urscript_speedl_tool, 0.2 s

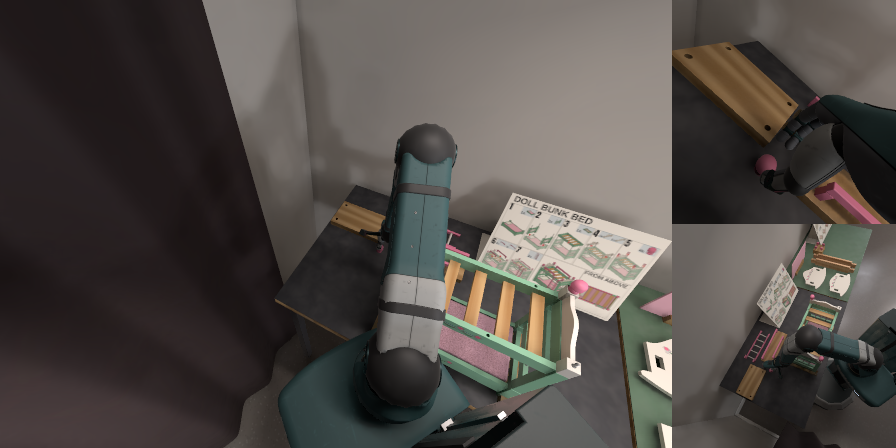R 166 829 609, -13 99 3, 35 2 94, 42, tips 15 19 124, 21 75 125, 4 75 126. Base. Camera 895, 0 77 64, 100 0 0

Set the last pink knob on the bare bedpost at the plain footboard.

speedl(in_tool([-0.010, 0.006, 0.029, -0.02, -0.02, -0.03]), a=5)
rq_move(144)
set_thumb([0.000, 0.000, 0.000])
set_index([0.000, 0.000, 0.000])
set_middle([0.000, 0.000, 0.000])
set_base([0.000, 0.000, 0.00])
